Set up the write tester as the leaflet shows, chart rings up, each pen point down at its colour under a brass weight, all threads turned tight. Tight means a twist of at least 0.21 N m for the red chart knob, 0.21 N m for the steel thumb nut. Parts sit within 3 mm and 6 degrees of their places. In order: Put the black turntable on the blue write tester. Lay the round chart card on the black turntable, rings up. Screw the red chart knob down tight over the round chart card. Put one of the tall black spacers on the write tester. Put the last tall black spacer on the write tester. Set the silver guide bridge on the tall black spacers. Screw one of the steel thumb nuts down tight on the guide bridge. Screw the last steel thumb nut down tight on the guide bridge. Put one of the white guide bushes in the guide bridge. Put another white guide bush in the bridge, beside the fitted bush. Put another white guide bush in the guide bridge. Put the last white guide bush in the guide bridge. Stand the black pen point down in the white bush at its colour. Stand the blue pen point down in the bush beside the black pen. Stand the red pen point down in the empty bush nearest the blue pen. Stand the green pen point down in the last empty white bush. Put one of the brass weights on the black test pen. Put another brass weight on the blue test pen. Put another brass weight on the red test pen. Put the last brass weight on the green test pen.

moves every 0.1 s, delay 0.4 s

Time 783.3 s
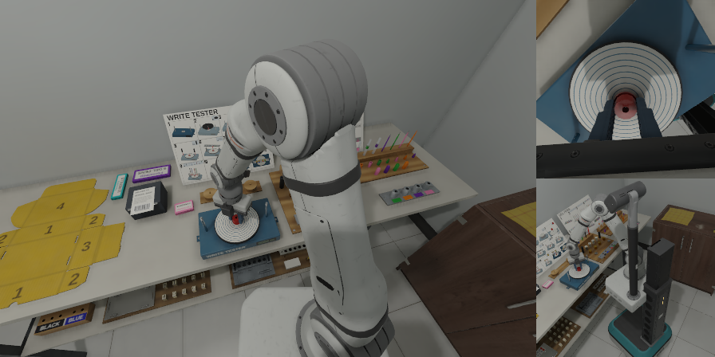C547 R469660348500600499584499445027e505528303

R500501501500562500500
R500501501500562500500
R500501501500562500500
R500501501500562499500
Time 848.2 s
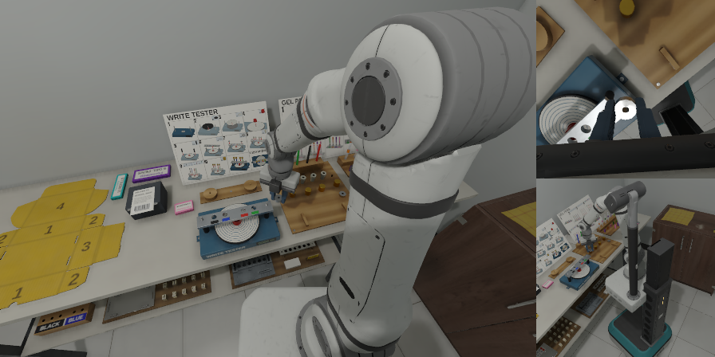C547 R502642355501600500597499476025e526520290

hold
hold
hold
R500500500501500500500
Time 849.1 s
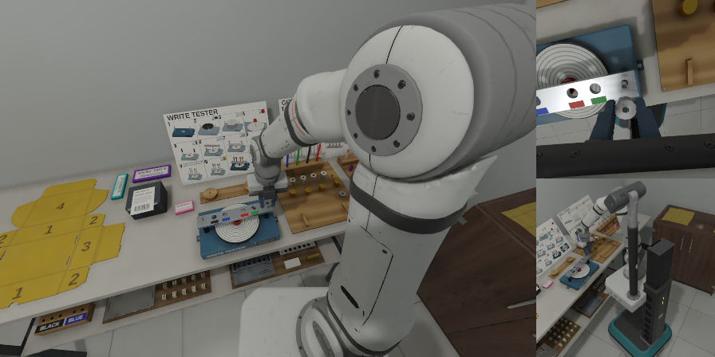C547 R496641350500600500599500515025e525520287

R499501509499500500500
R498503516
R498508515
R499511507
R500512501
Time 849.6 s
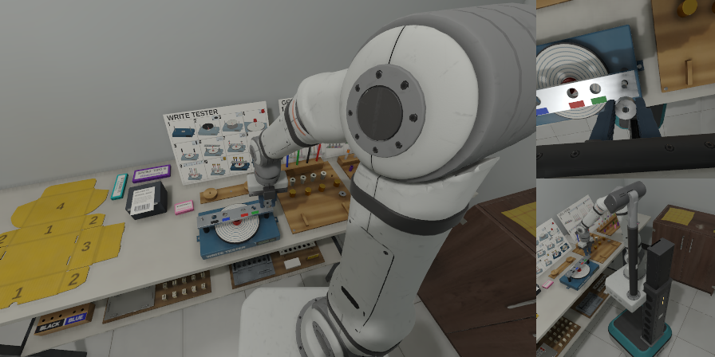C547 R496641351500600500599500515025e524520289

R500511500
R500507500
hold
hold
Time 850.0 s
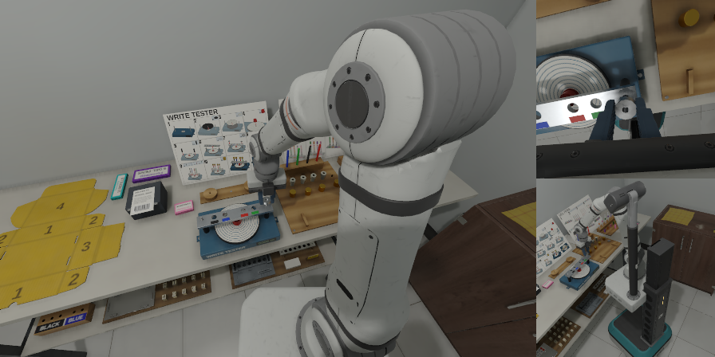C547 R495645356500600499599500515025e522522294

R500501500500524500500
R500501500500549500500
R500501500500561500500
R500501500500562500500
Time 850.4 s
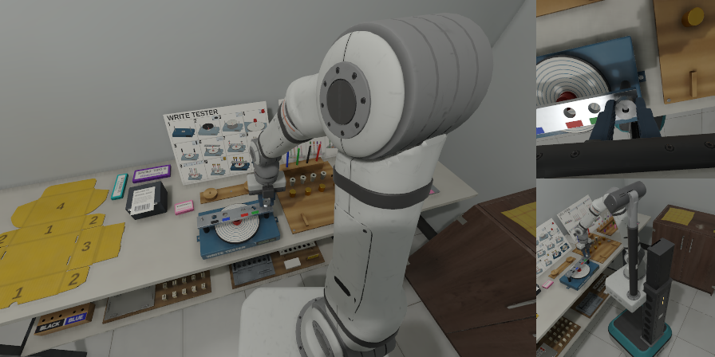C547 R495647356500600499599500515025e521522295

R500501500500562500500
R500501500500562500500
R500501500500562500500
R500501500500562500500
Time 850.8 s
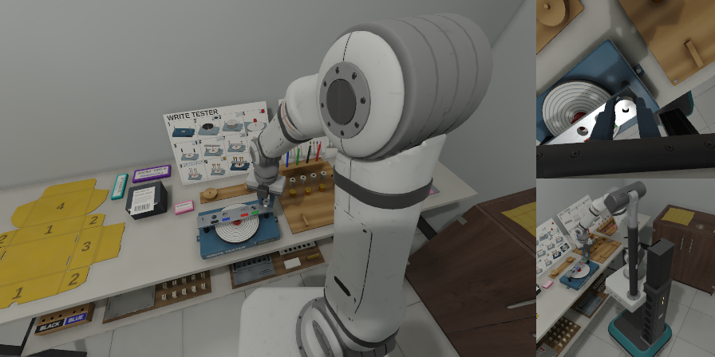C547 R495647356500600499587500451025e521522295

R500501500500562500500
R500501500500562500500
R500501500500562500500
R500501500500562500500
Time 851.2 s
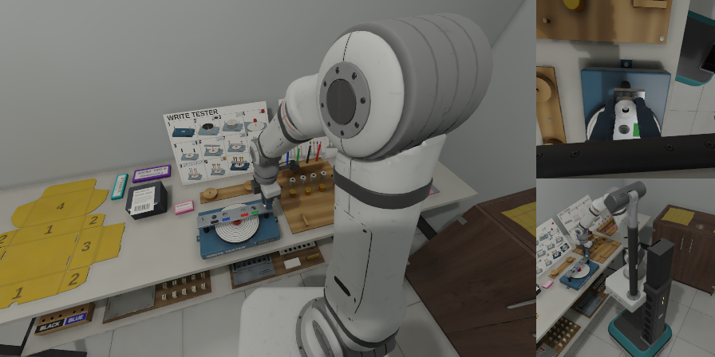C547 R495647356500600499518499402025e521522295

R500501500500562500500
R500501500500562500500
R500501500500563500500
R500501500500563500500
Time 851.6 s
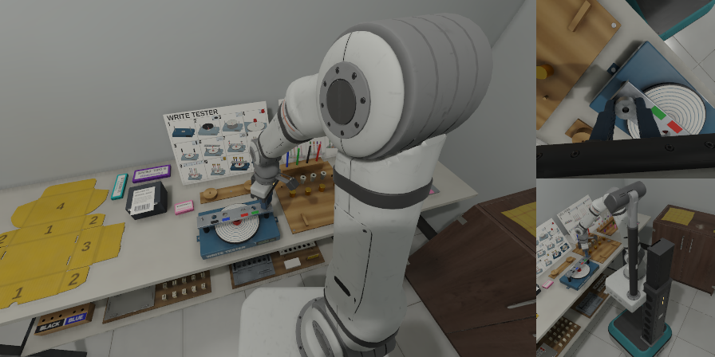C547 R495647356500600499435499424025e521522295

R500501500500562500500
R500501500500562500500
R500501500500562500500
R500501500500562500500
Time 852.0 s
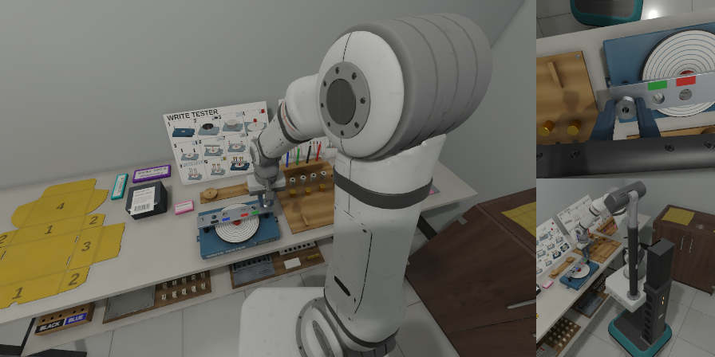C547 R495647356500600499400500503025e521522295

R500501500500562500500
R500501500500562500500
R500501500500562500500
R500501500500562500500
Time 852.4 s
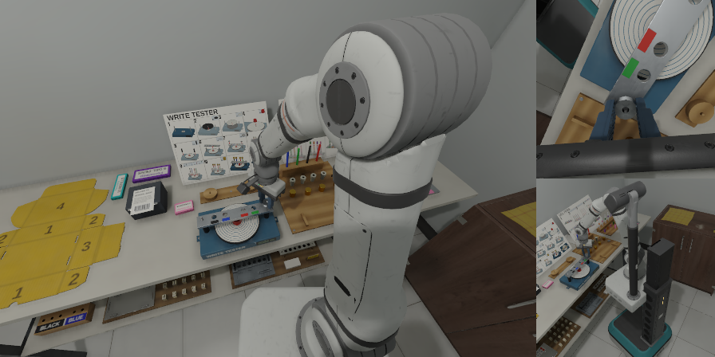C547 R495647356500600499439501579025e521522296

R500501500500562500500
R500501500500558500510
R500501500500538500509
R500501500500511500500
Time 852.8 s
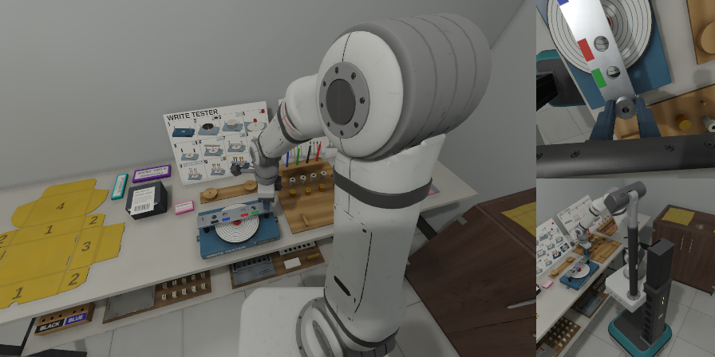C547 R495647356500600499522501597025e521522296

R500501500500478500500
R500499500500454500500
R500499500500442500500
R500499500500440500500
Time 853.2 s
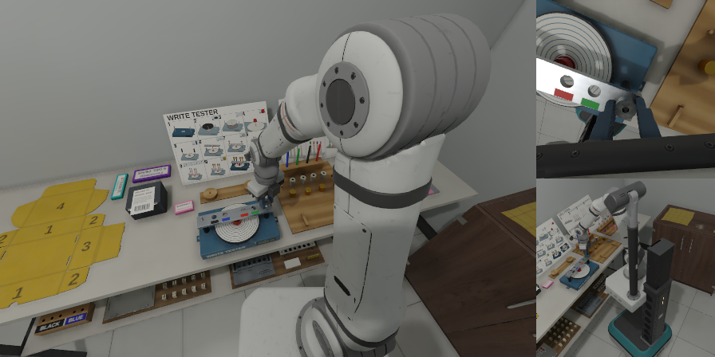C547 R495647356500600499577501564034e521522296

R500499500500440500500
R500499500500440500500
R500500500499440500500
R500500500499439500500
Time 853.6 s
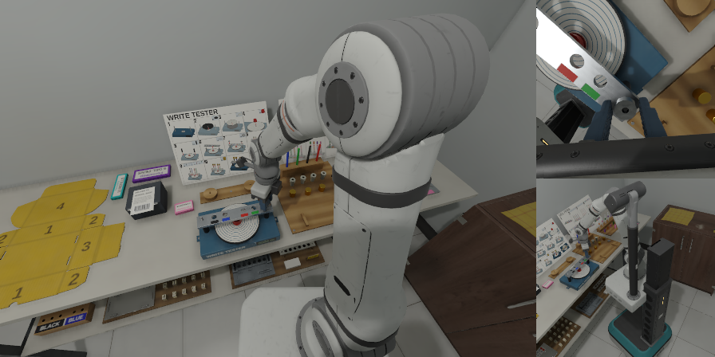C547 R495647356500600499523501597034e521522296

R500499500500439500500
R501499499500440500500
R501499499500440500500
R500500500500440500500
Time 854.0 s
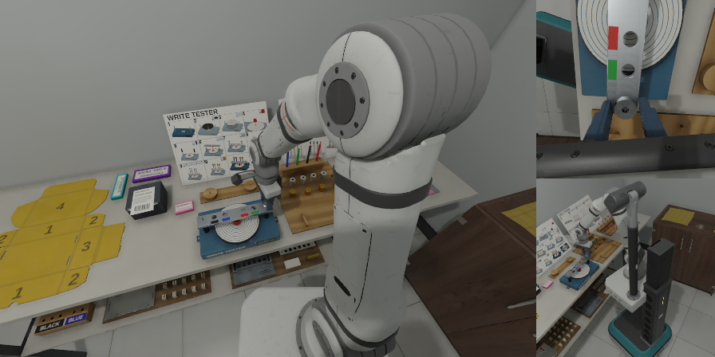C547 R495647356500600499441501580034e521522296

R500500501500440500500
R500500500500440500500
R500500500500440500500
R500500500500440500500
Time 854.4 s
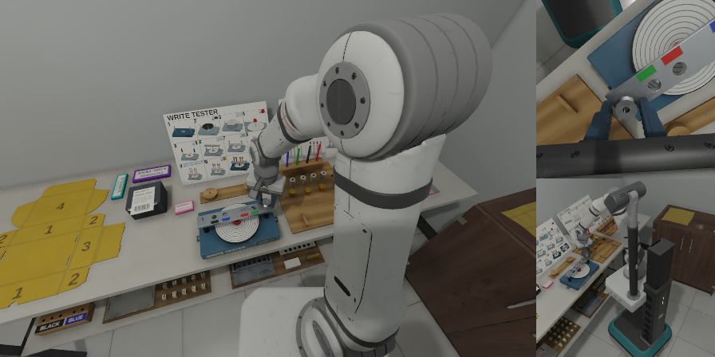C547 R495647355500600499400500506034e522522295

R500499500500439500500
R500499500500439500500
R500500500500440500500
R500500500500440500500
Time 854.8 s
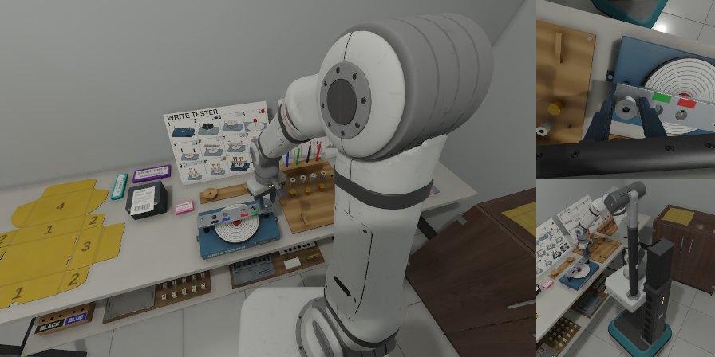C547 R495647356500600499431500428034e522522295

R500500500500440500500
R500500500500440500500
R500500500500440500500
R500500500500444500487
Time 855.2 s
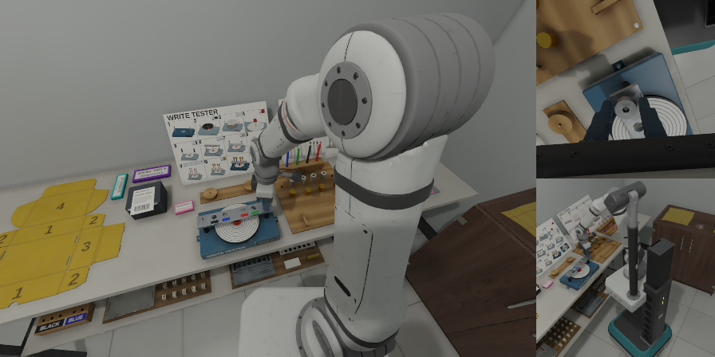C547 R495647356500600499511499401034e522522295

R500500499500463500500
R500500499500485500500
R500500500500497500500
hold
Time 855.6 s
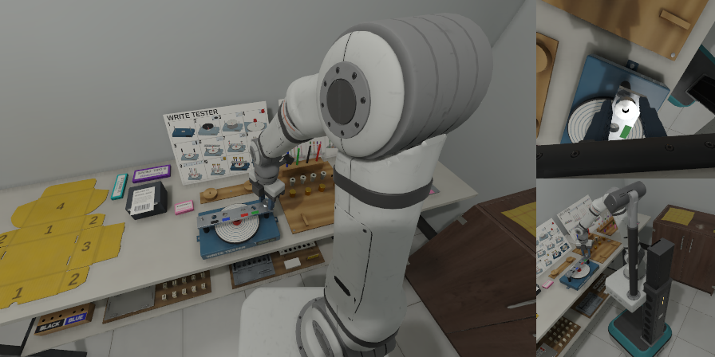C547 R495647356500600499583500444034e522522295

hold
hold
R500499500500500500490
hold
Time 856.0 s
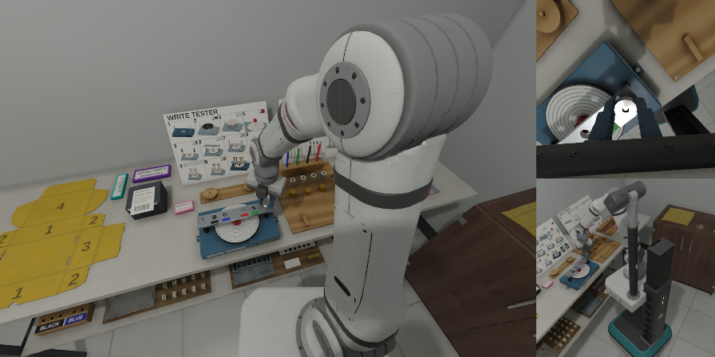C547 R495647355500600499593500464027e522522295

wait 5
R500499500500524500500
R500499500500549500500
R500499500500560500500
R500499500500560500500
R500499500500560500500
R500499500500560500500
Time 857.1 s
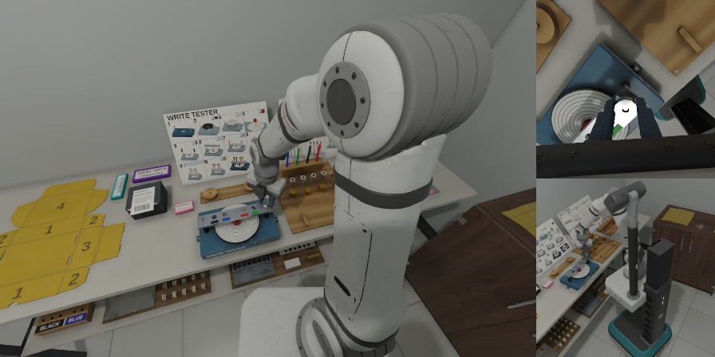C547 R495647356500600499576499435027e522522295

R500499500500561500500
R500499500500561500500
R500499500500560500500
R500499500500560500500
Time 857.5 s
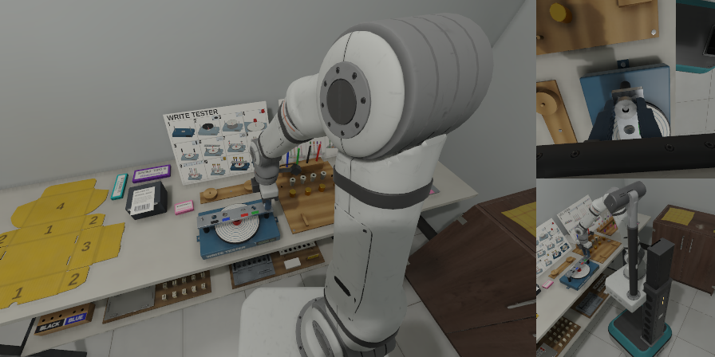C547 R495647355500600499500499400027e522522295

R500499500500561500500
R500499500500561500500
R500499500500560500500
R500499500500560500500
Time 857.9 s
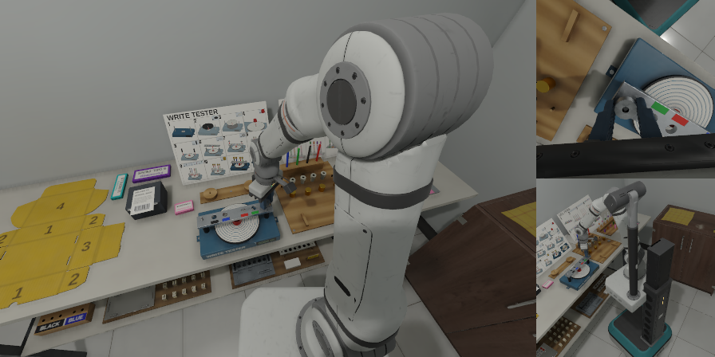C547 R495647355500600499423499436027e522522295

R500499500500561500500
R500499500500561500500
R500499500500560500500
R500499500500560500500
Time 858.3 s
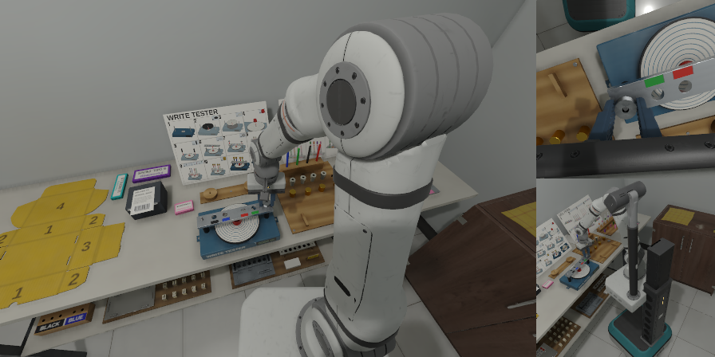C547 R495647355500600499402500517027e521522295

R500499500500561500500
R500499500500561500500
R500499500500561500500
R500499500500560500500
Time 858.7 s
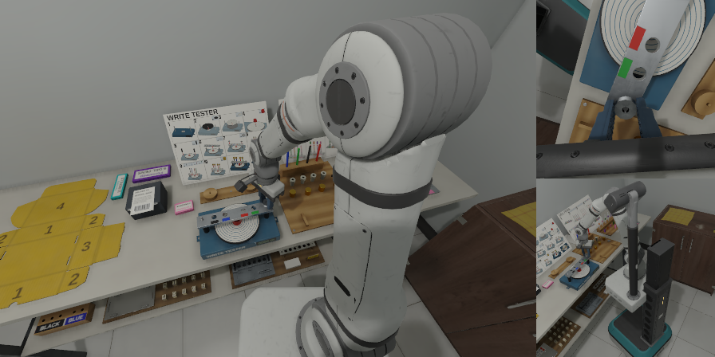C547 R495647355500600499450501587027e521522295

R500499500500560500500
R500499500500557500510
R500499500500536500507
R500499500500509500500
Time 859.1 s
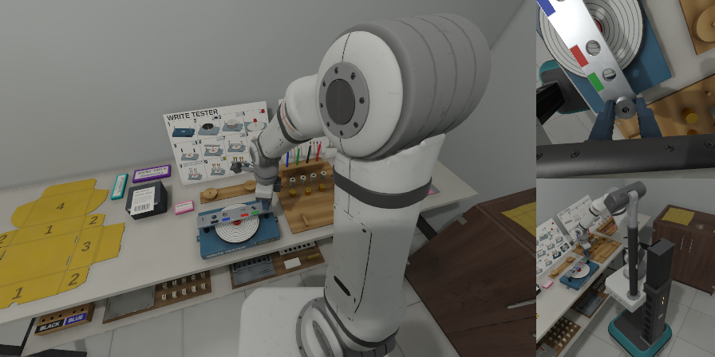C547 R495647355500600499534501594027e521522296

R501500500500478500500
R501500500500454500500
R500500499500442500500
R500500499500440500500
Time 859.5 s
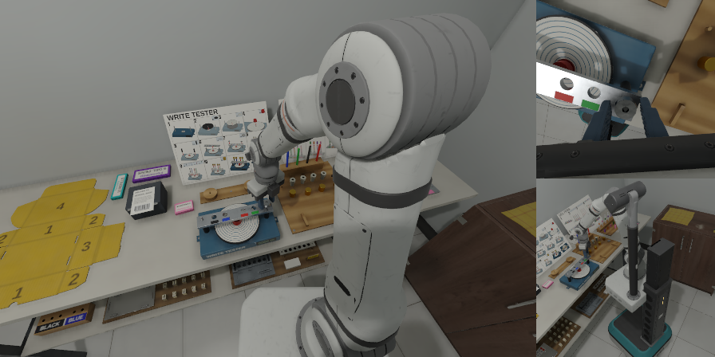C547 R495647356500600499576501565034e521522296

R500500500500439500500
R500499500500439500500
R500499500499440500500
R500500500499440500500
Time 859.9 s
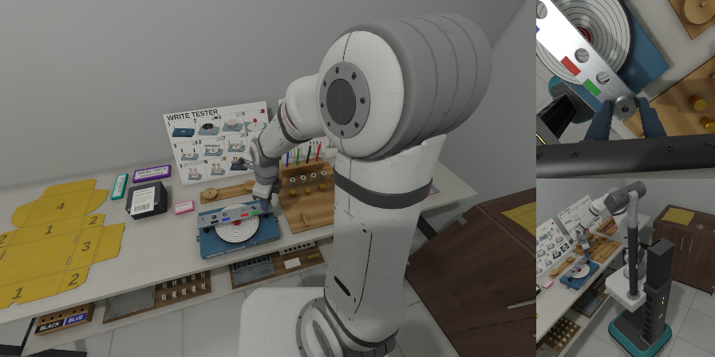C547 R495647355500600499512501599034e521522295

R500500500500440500500
R500500500500440500500
R500500499500440500500
R500500500500440500500
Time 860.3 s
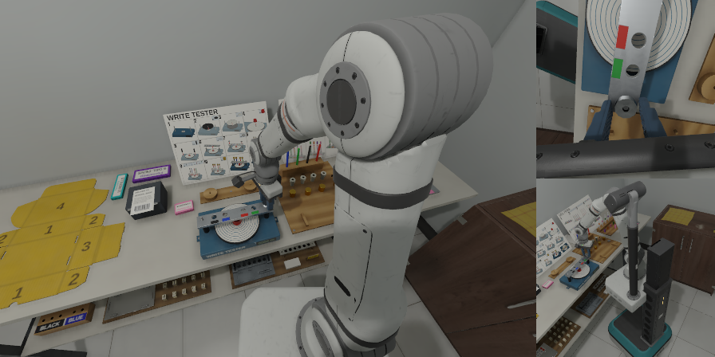C547 R495647356500600499432501573034e521522296

R500500500500440500500
R500499500500439500500
R500500500500439500500
R500500500500440500500
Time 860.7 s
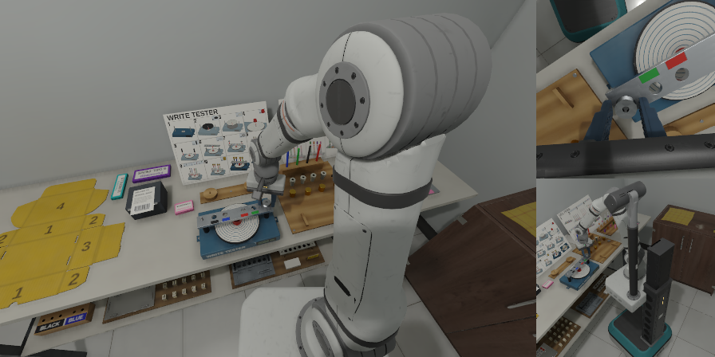C547 R495647355500600499400500495034e521522295

R500500500500440500500
R500500500500440500500
R500500500500440500500
R500500500500440500500
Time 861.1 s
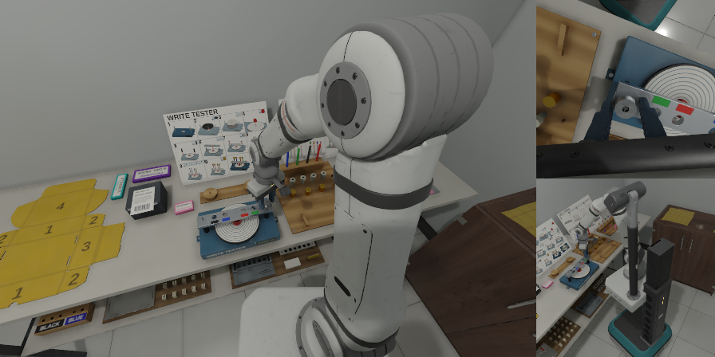C547 R495647355500600499439499421034e521522295

R500499500500440500500
R500499500500440500500
R500500500500439500500
R500500500500443500487
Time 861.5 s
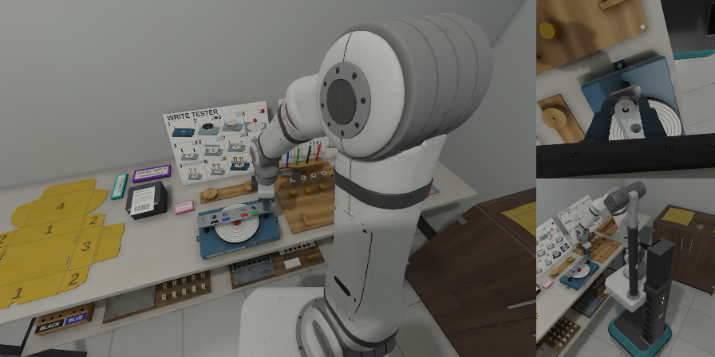C547 R495647356500600499521499402034e521522295

R500500500500463500500
R500500500500485500500
hold
hold
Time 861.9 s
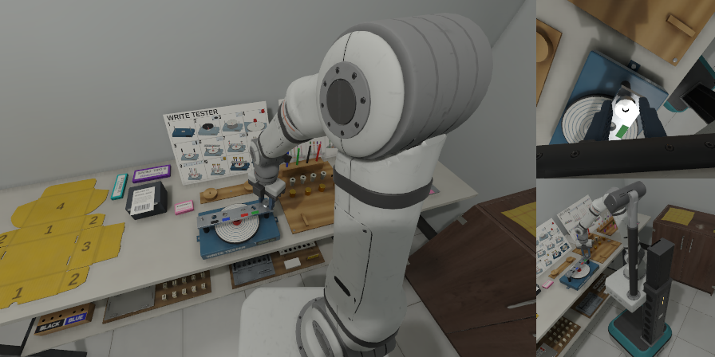C547 R495647356500600499588500452034e521522295

hold
R500500500500500500493
R500500500500500500504
hold
hold
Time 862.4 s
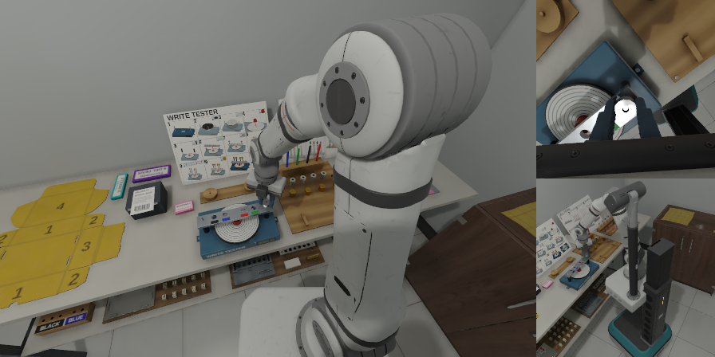C547 R495647356500600499593500464025e521522296

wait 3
R500501500
hold
hold
R500501500500524500500
R500501500500549500500
R500501500500560500500
R500501500500561500500
R500501500500561500500
R500501500500561500500
R500501500500561500500
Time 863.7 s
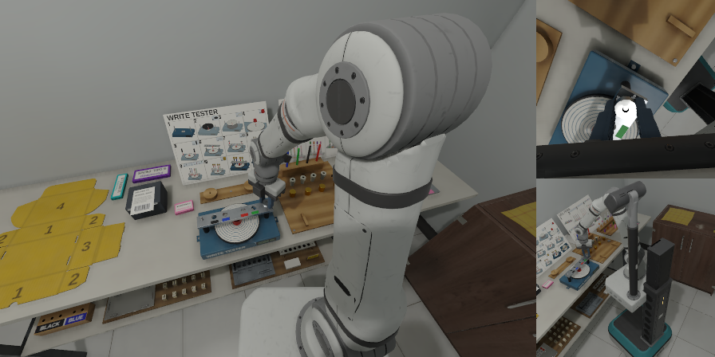C547 R495647356500600499561499421025e521522296

R500501500500561500500
R500501500500561500500
R500501500500561500500
R500501500500561500500
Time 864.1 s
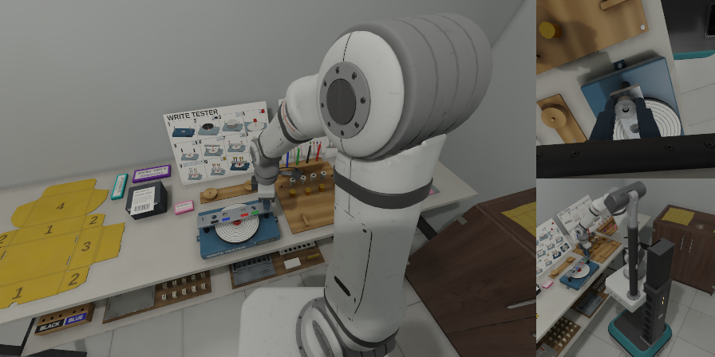C547 R495647356500600499479499402025e522522295

R500501500500561500500
R500501500500562500500
R500501500500562500500
R500501500500561500500
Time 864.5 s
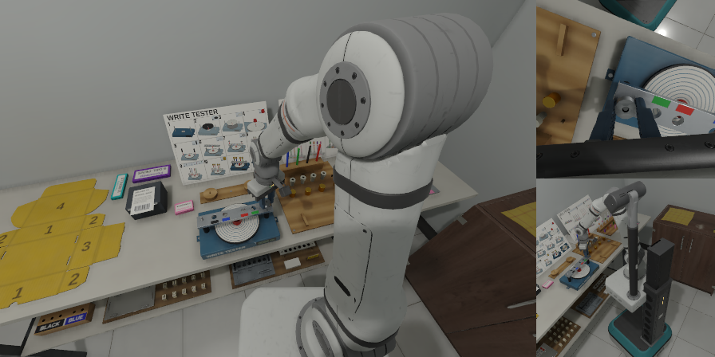C547 R495647356500600499412500453025e521522295

R500501500500561500500
R501501500500561500500
R501501500500561500500
R501501500500561500500
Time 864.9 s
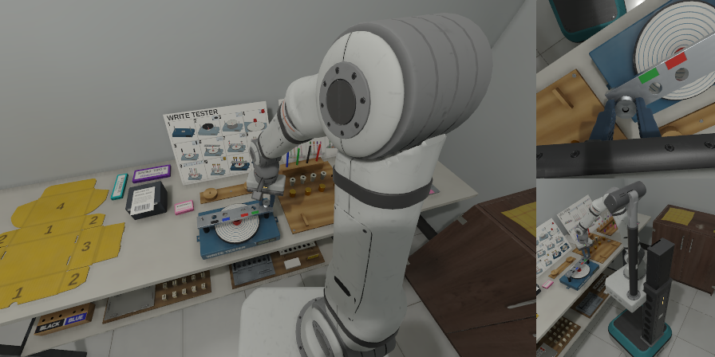C547 R495647355500600499407500538025e521522295

R501501500500561500500
R501501500500561500500
R501501500500561500500
R501501500500562500500
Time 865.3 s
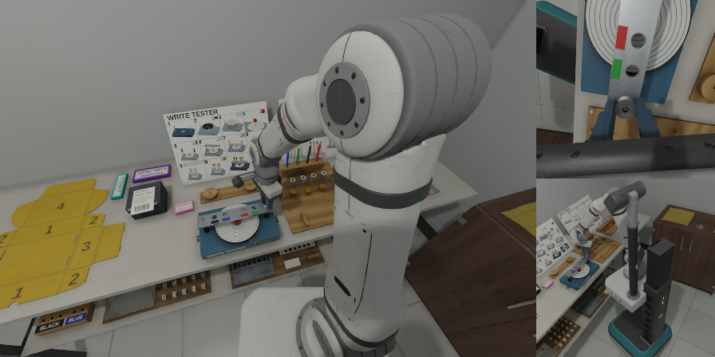C547 R495647356500600499469501595025e522522296

R501501500500558500510
R501501500500536500509
R501501500500510500500
R500500500500478500500
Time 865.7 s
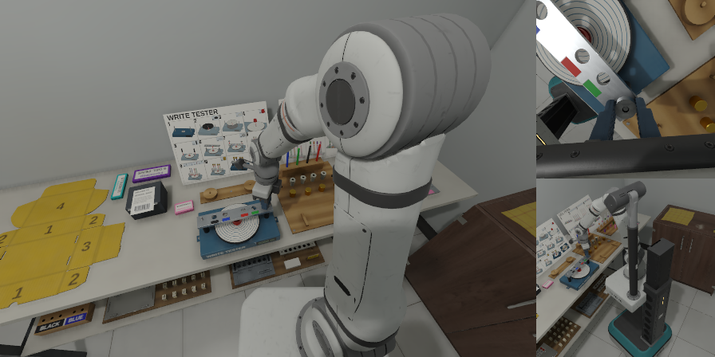C547 R495647356500600499553501585025e521522296

R499500500500454500500
R500500500500442500500
R500500500500440500500
R500499500500440500500
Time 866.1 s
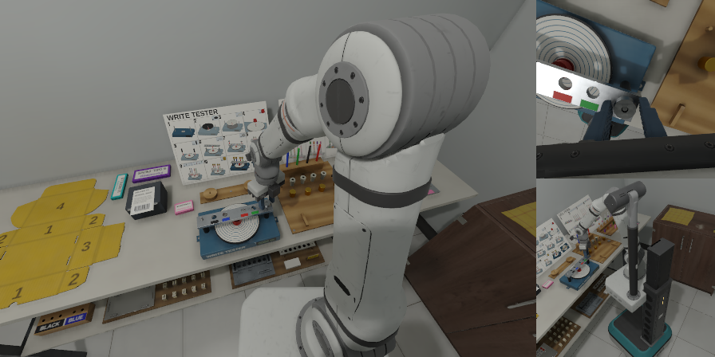C547 R495648356500600499568501573034e521522296

R500499500500440500500
R500500500500439500500
R500500500500439500500
R500500500500440500500
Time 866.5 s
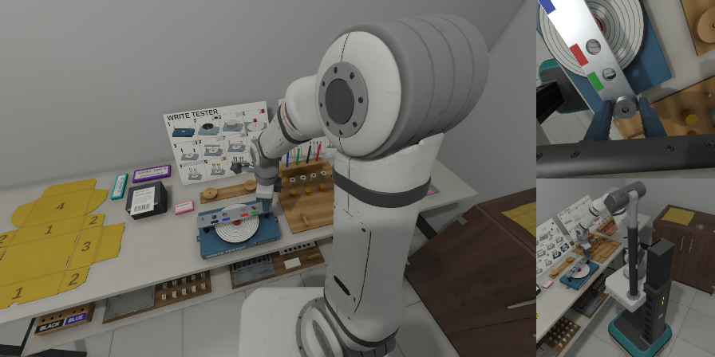C547 R495648356500600499491501600034e521522296

R500500500500440500500
R500500500500440500500
R500500500500440500500
R500500500500440500500
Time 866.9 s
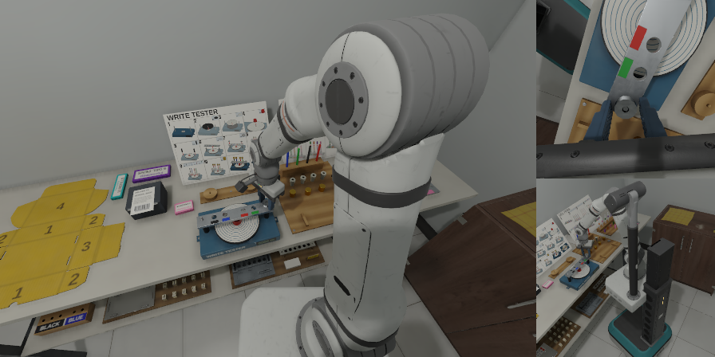C547 R495648356500600499418501557034e521522296

R500500500500440500500
R500500500500440500500
R500499500500440500500
R500499500500439500500
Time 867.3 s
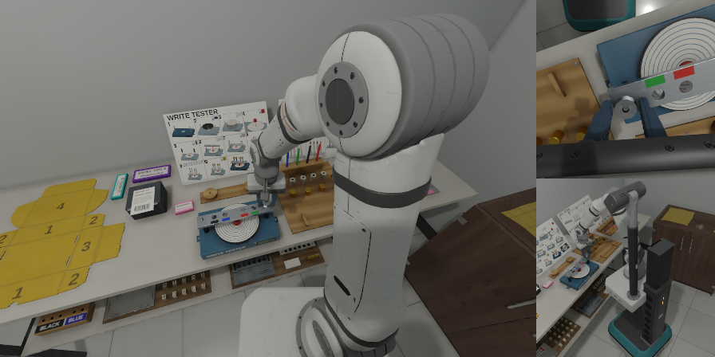C547 R495648356500600499404500474034e521522296

R500500500500439500500
R500500500500440500500
R500500500500440500500
R500500500500440500500
